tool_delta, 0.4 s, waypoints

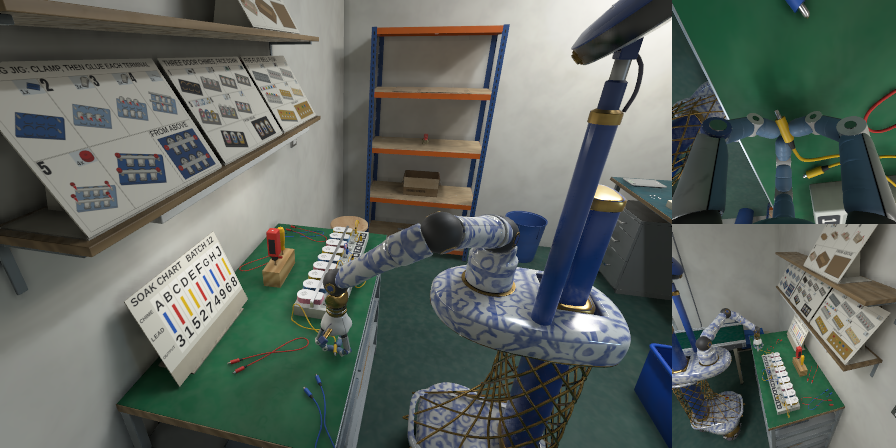R 0 824 815, 0 100 0, -58 0 82, 10, tips 0 -13 131, 13 6 132, -10 5 131. Base. Camera 837, 0 43 90, 100 0 0

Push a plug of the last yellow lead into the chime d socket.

R500500513500500500490t500502499i489496493m508501496
